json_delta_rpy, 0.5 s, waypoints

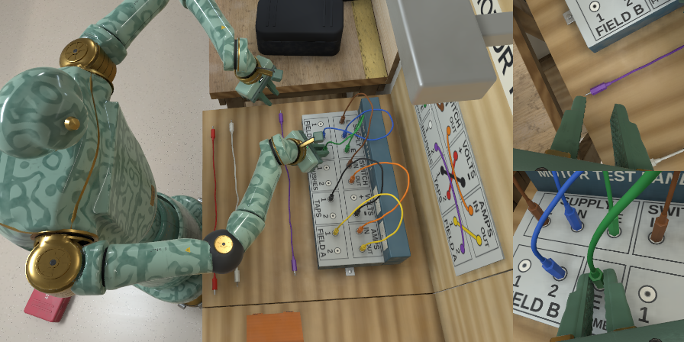R 647 96 74, 64 30 -71, 41 -91 -1, 12. L 512 239 157, 36 0 -93, -61 -75 -24, 26. Base. Camera 513 -391 1109, -5 39 -92, 100 -6 -8

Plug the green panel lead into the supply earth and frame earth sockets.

{"right": {"position": {"x": -0.1, "y": -0.9, "z": -0.5}, "rotation": {"roll": -0.3, "pitch": 1.4, "yaw": 0.0}, "grip": 0.29}, "left": {"position": {"x": 0.8, "y": -0.1, "z": 0.0}}}
